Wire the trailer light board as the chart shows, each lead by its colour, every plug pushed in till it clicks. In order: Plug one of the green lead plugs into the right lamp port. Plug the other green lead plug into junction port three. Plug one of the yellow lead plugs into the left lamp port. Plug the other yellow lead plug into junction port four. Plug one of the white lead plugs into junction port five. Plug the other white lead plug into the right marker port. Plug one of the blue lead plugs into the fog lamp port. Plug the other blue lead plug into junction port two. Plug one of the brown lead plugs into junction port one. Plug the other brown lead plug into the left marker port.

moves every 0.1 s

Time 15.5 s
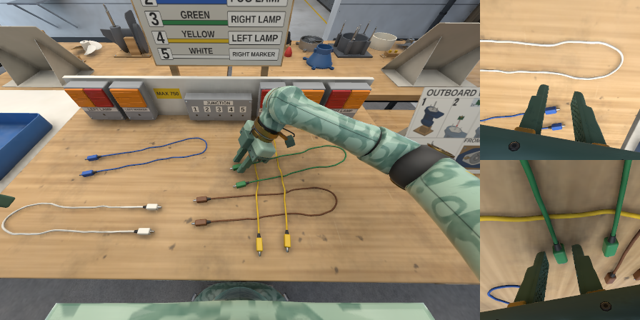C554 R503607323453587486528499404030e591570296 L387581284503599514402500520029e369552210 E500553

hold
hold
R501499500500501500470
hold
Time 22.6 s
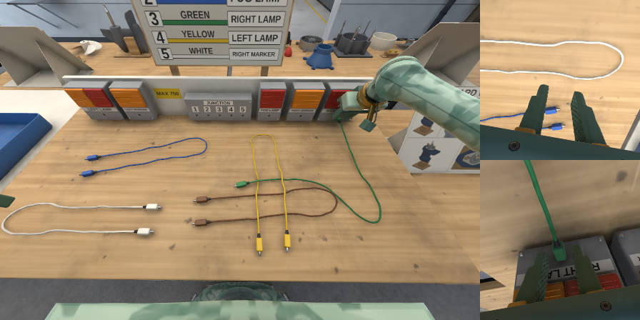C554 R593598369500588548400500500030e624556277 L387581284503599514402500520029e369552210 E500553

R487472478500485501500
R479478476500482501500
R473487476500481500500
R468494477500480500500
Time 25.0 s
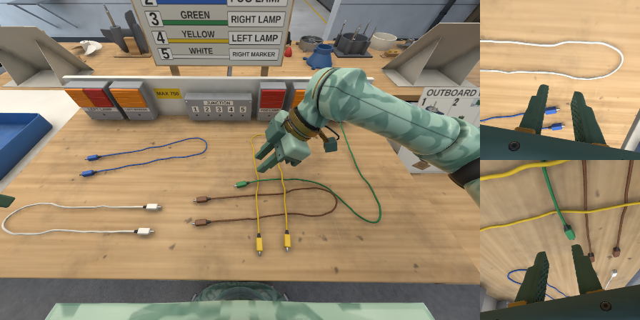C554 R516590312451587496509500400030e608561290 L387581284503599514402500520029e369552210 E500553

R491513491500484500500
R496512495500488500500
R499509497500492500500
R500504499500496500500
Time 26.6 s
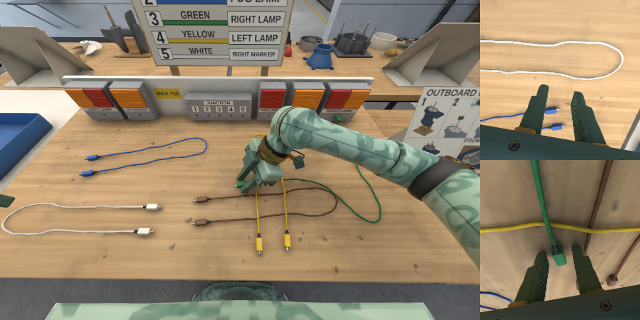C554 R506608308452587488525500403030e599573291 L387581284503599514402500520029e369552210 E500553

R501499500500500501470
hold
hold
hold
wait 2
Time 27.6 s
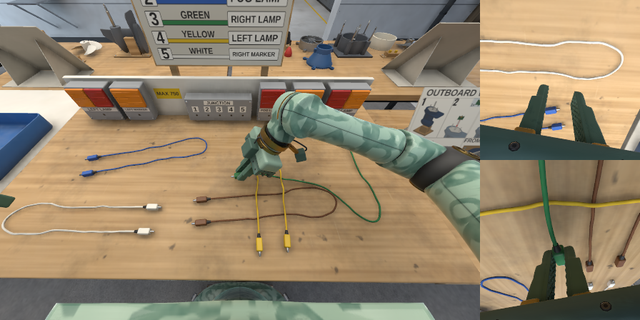C554 R504599313450587494513500401013e598569293 L387581284503599514402500520029e369552210 E500553

R491471522500517500500
R490480522500518500500
R490489522500519500500
R491494521500520500500
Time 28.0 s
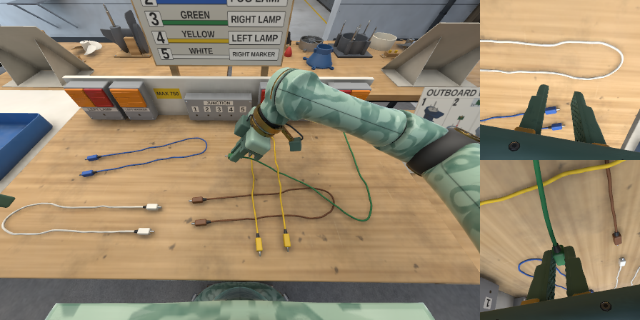C554 R500592322451587506486500401013e595562298 L387581284503599514402500520029e369552210 E500553

R492496520501519500500
R492496520501519500500
R492496520500519500500
R492495520500519500500
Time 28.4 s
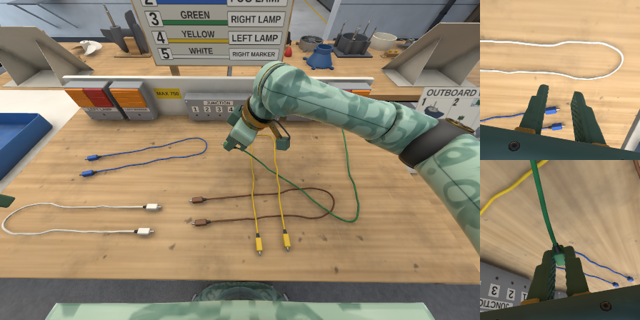C554 R496590331455587520459499409013e590559301 L387581284503599514402500520029e369552210 E500553

R493495520501519500500
R493496520501519500500
R493496519501519500500
R493496519500519500500
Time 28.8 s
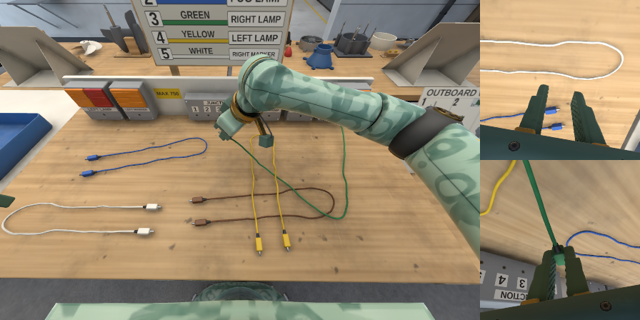C554 R493588339462587532436500423013e584555303 L387581284503599514402500520029e369552210 E500553

R493496519500519500500
R493496520501519500500
R493495520501519500500
R494496519501519500500
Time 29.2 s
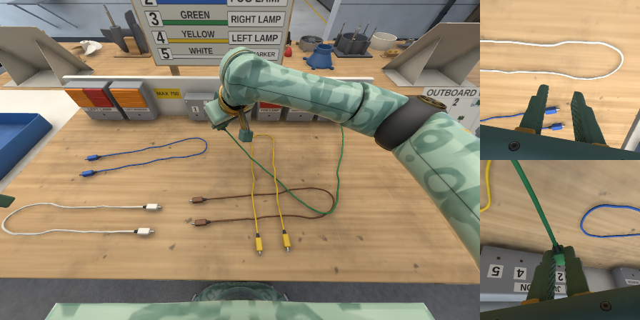C554 R490587347472587541417500444013e575552306 L387581284503599514402500520029e369552210 E500553

R493495519501520500500
R494496518500519500500
R494498517500519500500
R495502517501518500500
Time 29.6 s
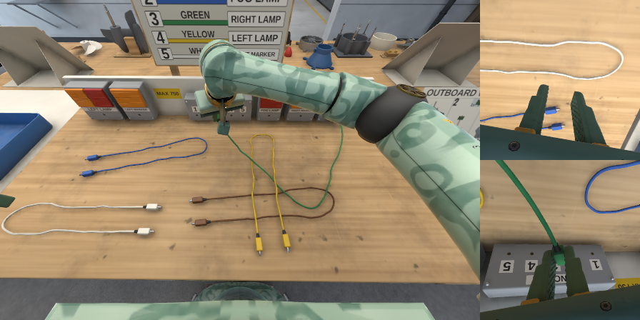C554 R488586355485587547405500469013e565548307 L387581284503599514402500520029e369552210 E500553

R496508516501517500500
R498515514501516500500
R499521512500515501500
R500524510500513501500
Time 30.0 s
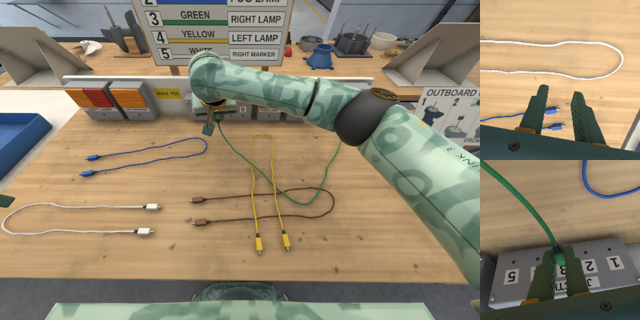C554 R487593361496587549400500492013e557549306 L387581284503599514402500520029e369552210 E500553

R500524507500510500500
R500520505501507500500
R501511503501504500500
hold
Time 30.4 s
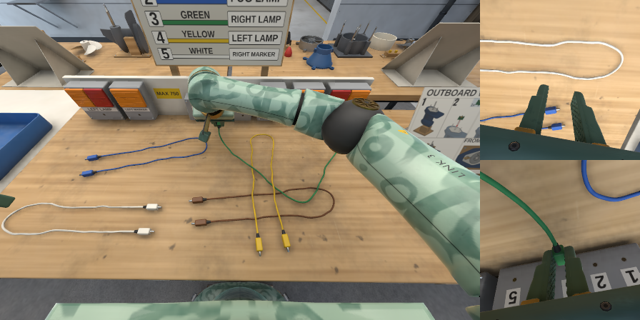C554 R487600363500587550400500501013e552553305 L387581284503599514402500520029e369552210 E500553

hold
hold
R499500503
R499500506501501500500
R499500508501502500500
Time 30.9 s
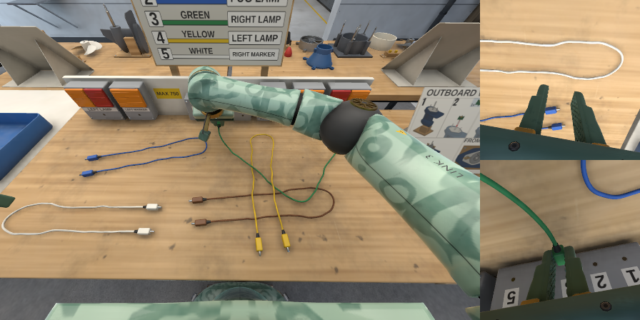C554 R487600365501586550400500501013e551553305 L387581284503599514402500520029e369552210 E500553

R500500509
R499500508
R499500508
R500500508
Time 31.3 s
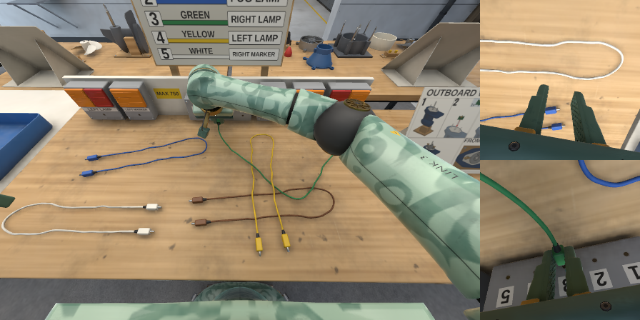C554 R486601368501586550400500503013e548553304 L387581284503599514402500520029e369552210 E500553

R501499507
R500499506
R500499506
R500499507
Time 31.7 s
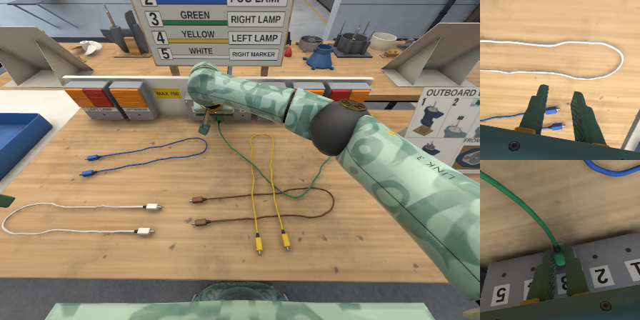C554 R486601371501587550400500503013e546552304 L387581284503599514402500520029e369552211 E500553

R501499508
R501499510
R501499511
R501499509
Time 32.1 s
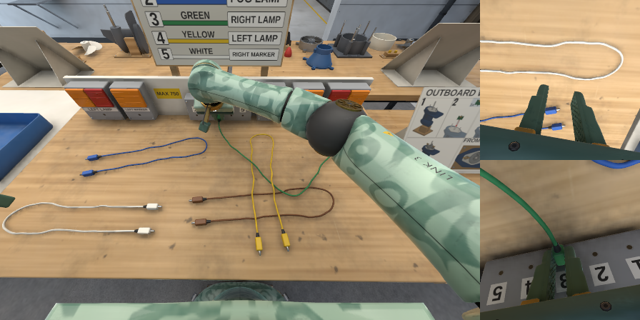C553 R486601373501587549400500503013e544552304 L387581284503599515402500520029e369552211 E500553

R501499507
R501499503
R501499499
hold
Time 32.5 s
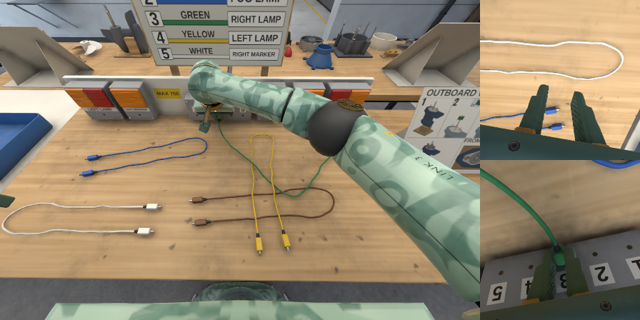C554 R487601372501587550400500503013e546552304 L387581284503599514402500520029e369552210 E500553

R500499499
hold
hold
R500499499500500500517
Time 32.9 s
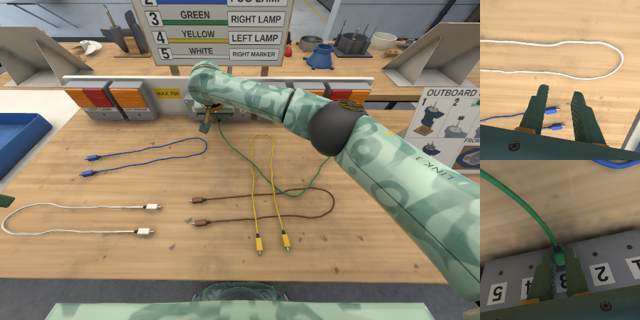C554 R487601372501586551400500503013e546552304 L387581284503599514402500520029e369552210 E500553

hold
hold
hold
R501498499 L501499500
R501491494 L506500502500503500500
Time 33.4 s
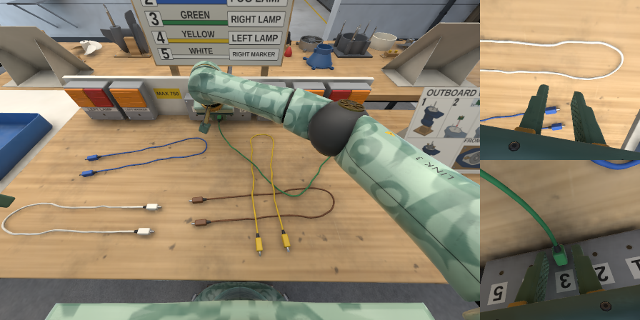C554 R487601372501586551400500503030e546552304 L387581284503599514402500520029e369552210 E500553

R502482488499500500500 L513500505501507499500
R509475480497499500500 L522501509502512499500
R517472473496498500500 L528501512502516499500
R530477470496498500500 L533501514502518499500
